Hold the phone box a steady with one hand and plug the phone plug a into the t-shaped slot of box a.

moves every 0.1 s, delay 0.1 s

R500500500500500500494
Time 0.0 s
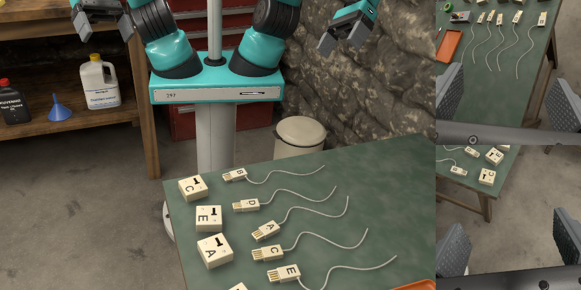C537 R438580457540563433431472433094 L568590464451555433458553574094

R504502497501498501500
R511505493502496502491
R519508488503493503500
R526511483503490504494
R533515478504487506500
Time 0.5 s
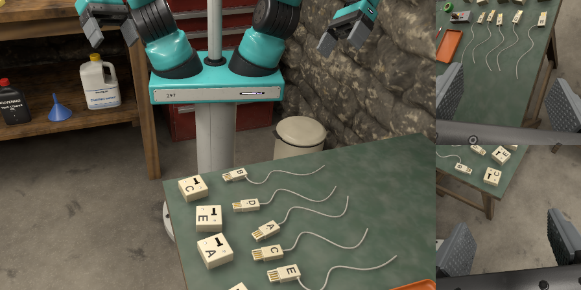C537 R443583453542566438438472427078 L568590464451555432458553574094

R538517475505485508494
R541519473505485509500
R541519473504485509495
R541520473503484510500
R539520473503484510494
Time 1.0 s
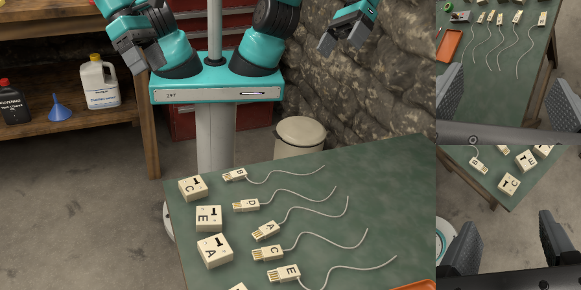C537 R464593439546578457465471411065 L568590464451555432458553574094

R539520472503485511500
R539520473502486512494
R539521473501486512500
R538521472500485512494
R538522471500485514500
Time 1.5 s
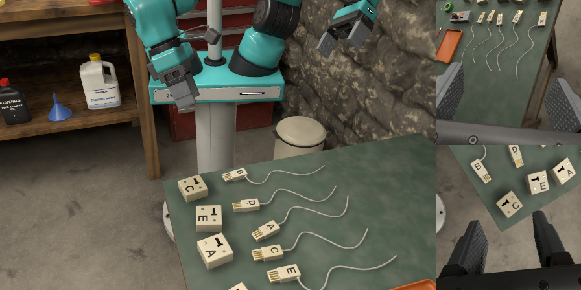C537 R484603425538588472495471404053 L568590464451555432458553574094

R537522472500486515500
R537523472499487515500
R536524472498487516500
R536525472498488517500
R535525471497488518497
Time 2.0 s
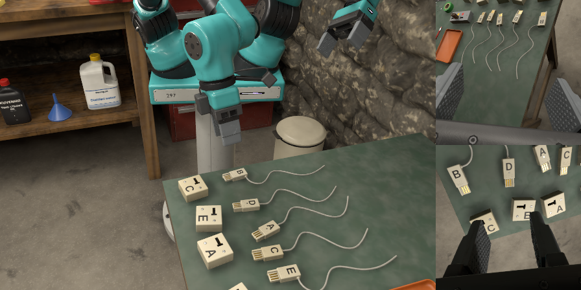C537 R505616408515597479531476408047 L568590464451555432458553574094

R533526471497489520500
R532528472496491521500
R530530473496493521500
R528531474496494522500
R524532477497497521500
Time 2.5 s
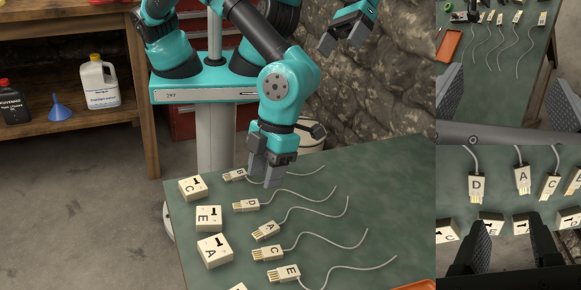C537 R523632393482595475554488416044 L568590464451555432458553574094

R518532481497501519500
R511529487498502514500
R505524493499502507500
R501515496
R500507498
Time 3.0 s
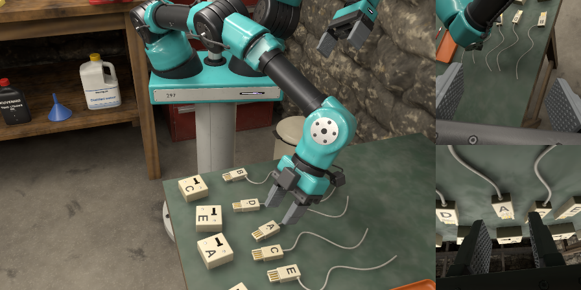C537 R530646385458587473554500416044 L568590464451555433458553574094

hold
hold
hold
R493501499500500501494
R488503499
R488510498500501501500
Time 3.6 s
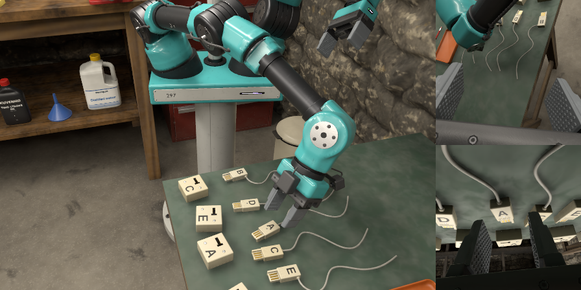C537 R529647385458587473554500416041 L568590464451555433458553574094

R493516499
R496517499
R499512500
R500507500
hold
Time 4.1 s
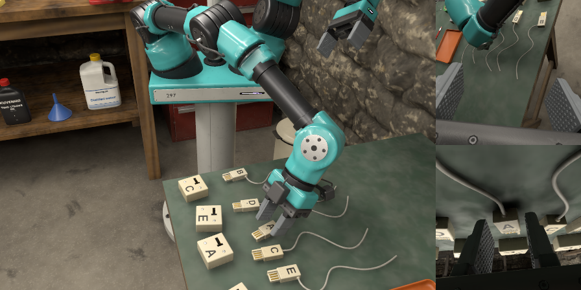C537 R525654384457586473553500415038 L568590464451555433458553574094

hold
R500499500499500500462
hold
hold
hold
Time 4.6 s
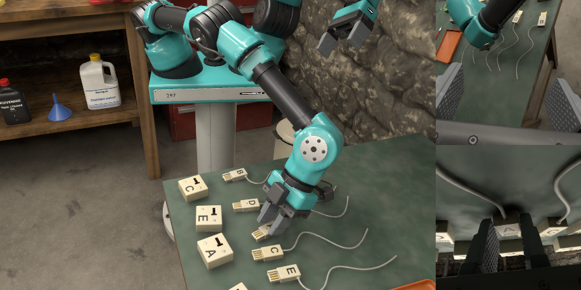C537 R525654384457586473553500415027 L568590464451555433458553574094

hold
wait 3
R499493499
R497485499501500498500 L499500499500500500495
R495483499503502492500 L496502494
R492486499505504486500 L491505486501500500496
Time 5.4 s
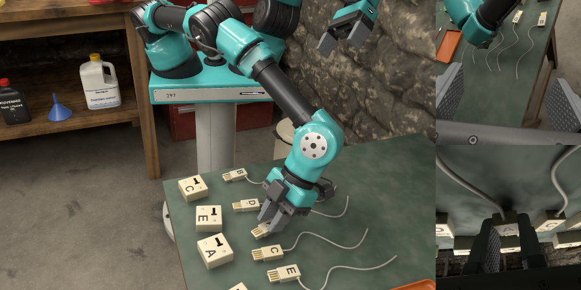C537 R525651384458587473553499415023 L568590464451555432458553574090

R489486498507505481500 L486508478503500500500
R486485497508505478500 L482509471503500501500
R482486496509506476500 L477512464504500501500
R480487496508506476500 L474513460504500501496
R477488495508506477500 L473514459504501501500
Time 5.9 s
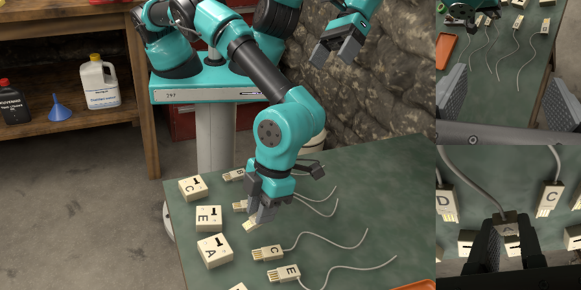C537 R518644383489599487544493411023 L559595451450558435458549576086

R476489495509506477500 L474515459504500501497
R475491494509506476500 L473516458505500501500
R475491494508506476500 L474515459505500501500
R475492493508506477500 L473516458505500501500
R476494494508506477500 L474516459505500501495
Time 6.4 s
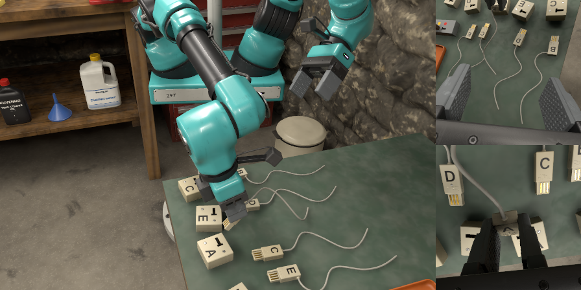C537 R505638380532595500530490405023 L544603428448562442458541581079

R477496495509506477500 L474517460505500501500
R478496495509506477500 L474517461505500501500
R481499494508505476500 L474519460505500501500
R484500495508505476500 L474520460506500501500
R488501496508505479500 L474521461507500501500
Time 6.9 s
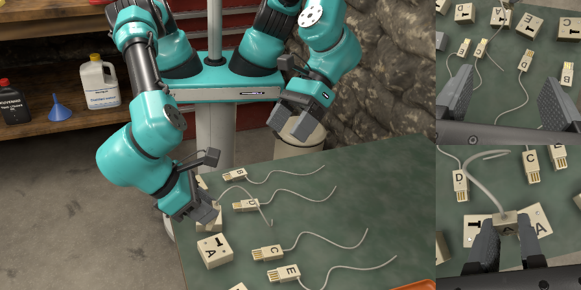C537 R494636377569572507515494401023 L529613406447567449457531585074

R492502497506504483500 L474521461507501501500
R497506498504503488500 L475523462507501501500
R500509499502502494500 L476525464508500502500
R501508500 L476528465509500502500
R500503500 L477531467510500502500
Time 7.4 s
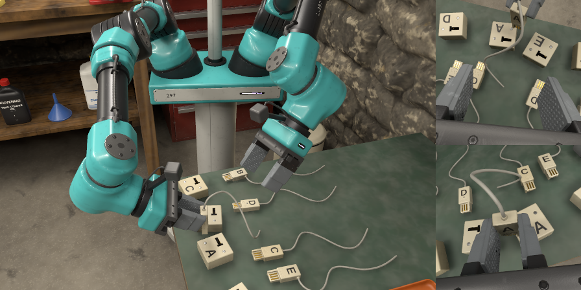C537 R490638376586550507508500400023 L515625386444573460458517589074

R500500500 L481531474510500502500
L485530481510501502500
L490525489506501502500
L495520494502500501500
L498510497
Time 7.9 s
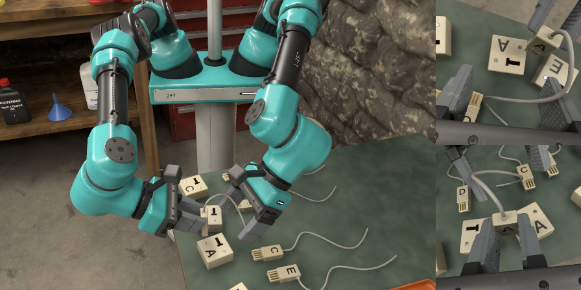C537 R490639376586550507508500400023 L505641374441577474459500591074

hold
hold
hold
L496506499500500500490
L492512498
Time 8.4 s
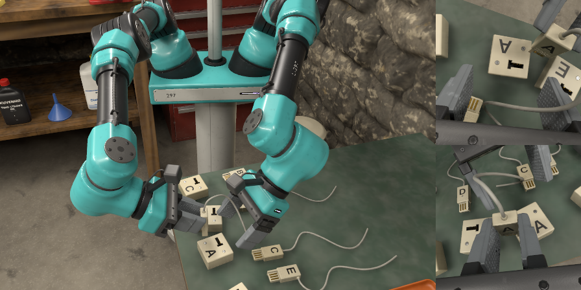C537 R490639376586550507508500400023 L504644373441577473459500591074

L492518498
L494520498499499501500
L497518498
L499512500500500500500
L500507500
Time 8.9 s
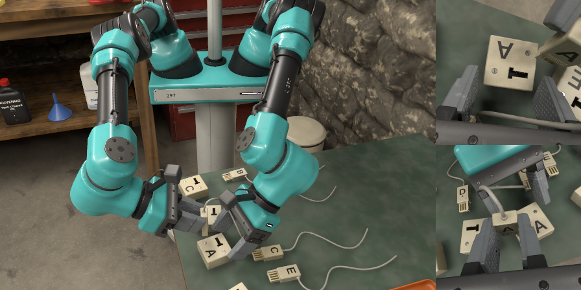C537 R490639376586550507508500400023 L501653372441576473458500591064

hold
hold
L500499500500500500460
L500499500500500500460
L500500500500500500460
L500500500500500500460
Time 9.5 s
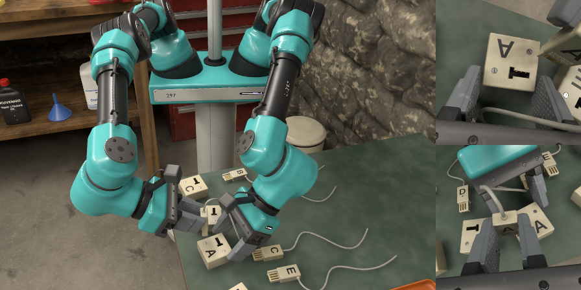C537 R490639376586550507508500400023 L501654372441576473458500591055

L500500500500500500490
L500500500500500500490
L500500500500500500490
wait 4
R504500500 L503499502500505500500
R509500501 L506498504500511500500
R514500502 L508498505500516500500
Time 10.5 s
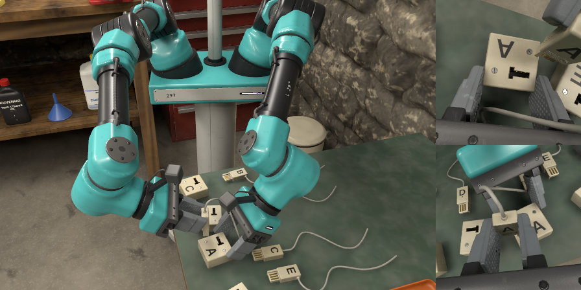C537 R491639376586550507508500400023 L501653372440576475461500592054

R515500502 L509500506500519500500
R516501502 L508502505501518500500
R516502503 L506502504501514500500
R513504502 L503502503500508500500
R509504501
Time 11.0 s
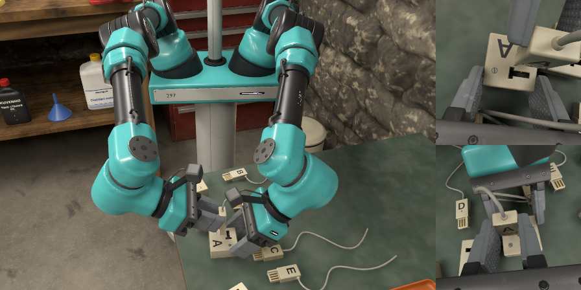C537 R500639377586550507508500400023 L506654375436577495492500600054

hold
R502501500
hold
hold
R501500501500501501500
R502501501
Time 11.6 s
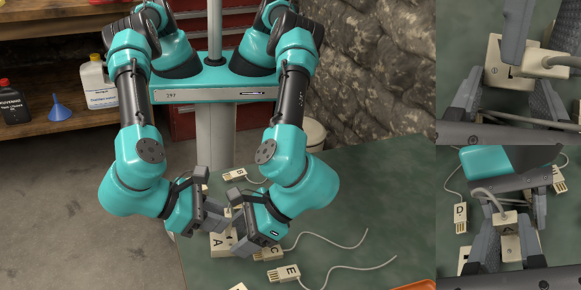C537 R502640377586550507508500400023 L506654375436576495493500600054

R502502500499500501500
R502503500
R501503500
R500504501
R500504500
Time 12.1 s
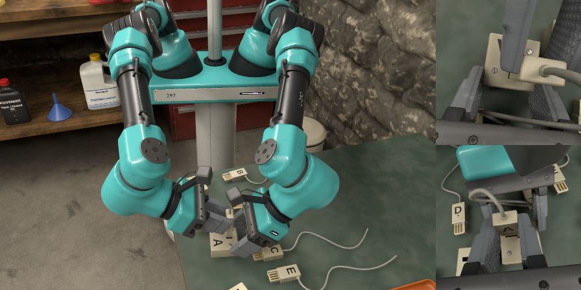C537 R502641377586551506507499400023 L506654375436576495492500600054

R500504500
R500506500
R500507500
R500509500
R500509500
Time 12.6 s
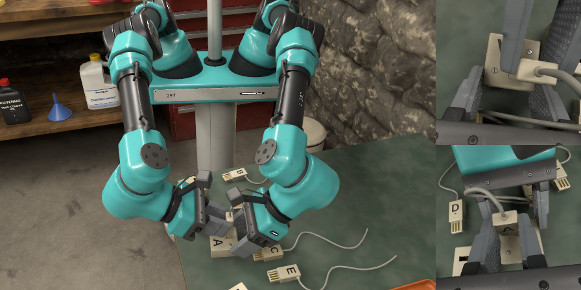C537 R502644377586551506507499400023 L506654375436576495492500600054

R500509500
R500510500500500502500
R500510500
R500510500
R500508500
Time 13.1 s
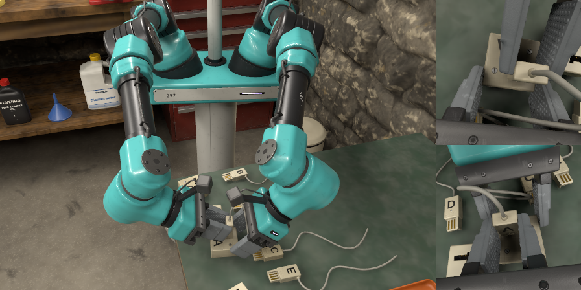C537 R502647377586551506507499400023 L506654375436576495492500600054

hold
R500505500
R500503500500500501500
R500501500
R500499500
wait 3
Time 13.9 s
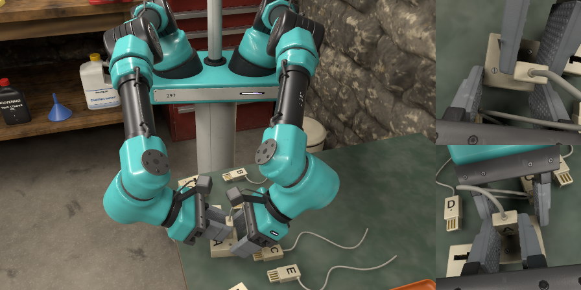C537 R502647377586551506507499400023 L506654375436576495492500600054

R500500500
R500501500500500500514
hold
hold
hold
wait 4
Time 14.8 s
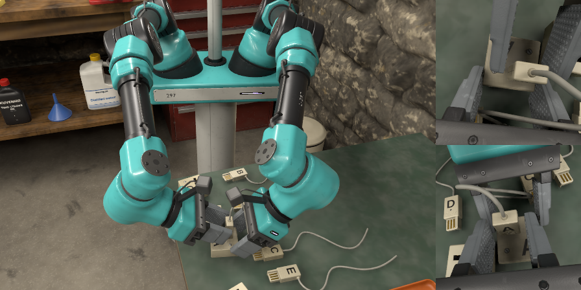C537 R502647378586551506507499400037 L506654375436576495492500600054

R498499500 L500501500500500500516
R489493499
R479484498500500500504 L502499500
R470473497 L510492501
R468467497500500500508 L521484502500500500504
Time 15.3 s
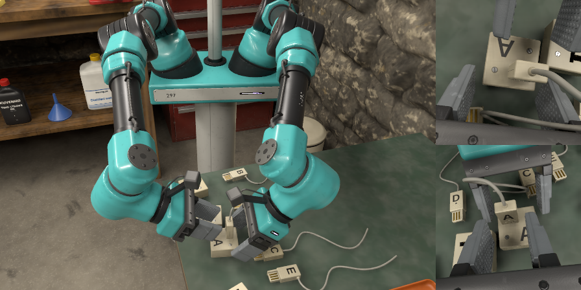C537 R496642377586551506507499400041 L506653375436576495493500600070

R471467498 L530473502
R479474499 L533466503500500500504
R489486499 L528468503
R497496499 L521475502
L511486501
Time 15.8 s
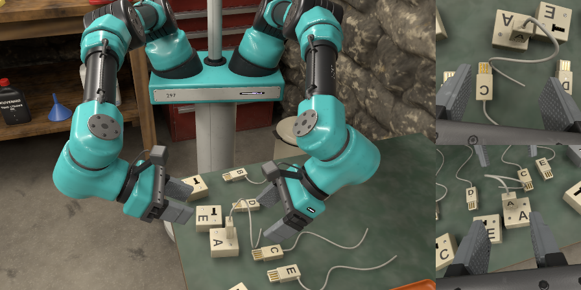C537 R485629376586551506507500400046 L521639376436576495492501600078

hold
R500500500
hold
hold
hold
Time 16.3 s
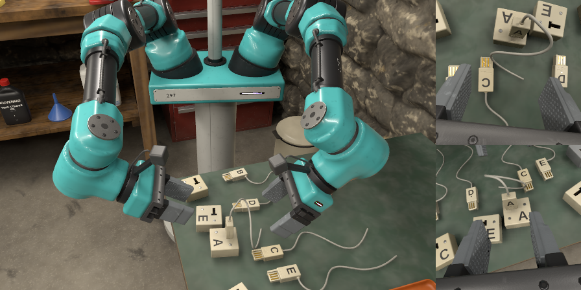C537 R485629376586551506507500400046 L523636377436576495492500600078

hold
hold
hold
hold
hold
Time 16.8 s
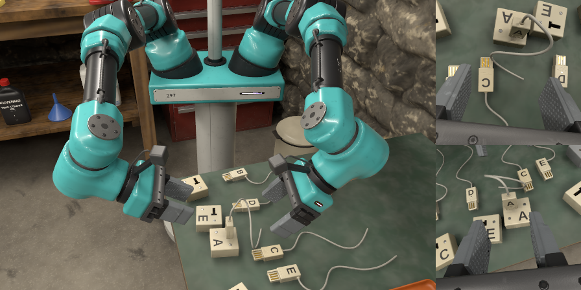C537 R485629376586551506507499400046 L523636377436576495492500600078

done
